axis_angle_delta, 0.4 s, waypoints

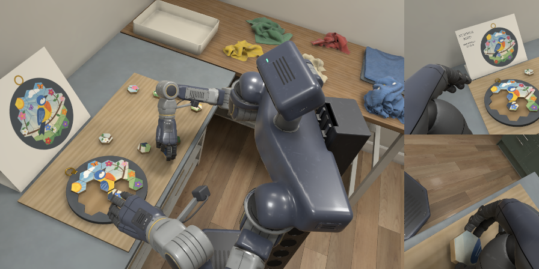R 315 -231 62, 0 0 -100, -10 99 0, 44, tips 15 16 124, 24 75 125, 6 75 125, -10 40 59, -21 40 54. L 377 216 384, -2 -50 -87, -89 41 -21, 96, tips 15 12 123, 21 -106 124, 4 -106 125, -13 -107 122, -28 -104 102. Base. Camera 345 646 1122, -11 -67 -73, -99 2 13

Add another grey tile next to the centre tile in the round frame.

right position: 4.6 4.0 1.1; rotation: 0.00 0.01 -1.00 29.8; gripper: 2.9; thumb: 0.1 0.7 -0.1; index: 0.0 -0.4 -0.1; middle: 0.0 -0.3 0.0; ring: 0.0 0.2 -0.2; little: 0.0 0.1 -0.1
left position: 0.0 0.0 0.0; rotation: 0.88 0.47 -0.01 0.1
base: 0.0 0.0 0.0
